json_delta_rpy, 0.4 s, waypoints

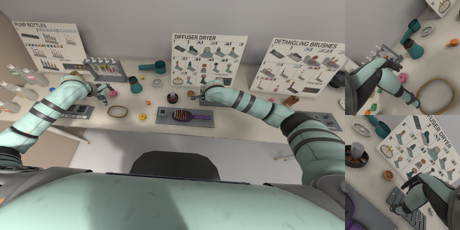R 497 -133 89, -1 -2 -100, 100 -2 -1, 32, tips 12 9 104, 13 70 105, 5 36 62. L 454 381 116, -1 0 -100, -100 2 1, 81, tips 13 10 103, 18 -89 104, 3 -89 105. Base. Camera 95 6 629, 46 3 -89, 7 -100 0

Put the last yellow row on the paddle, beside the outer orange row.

{"right": {"position": {"x": 35.9, "y": -65.8, "z": -24.7}, "rotation": {"roll": 0.7, "pitch": -0.5, "yaw": 0.0}, "thumb": {"thumb_x": 0.2, "thumb_y": 0.1, "thumb_z": 0.0}, "index": {"index_x": 0.0, "index_y": 0.2, "index_z": 0.0}, "middle": {"middle_x": 0.0, "middle_y": 0.0, "middle_z": 0.1}}, "left": {"position": {"x": 0.0, "y": -0.3, "z": 0.1}, "rotation": {"roll": 0.1, "pitch": 0.0, "yaw": 0.0}}, "base": {"forward": 0.1, "left": -0.1, "turn_left": 0.0}}
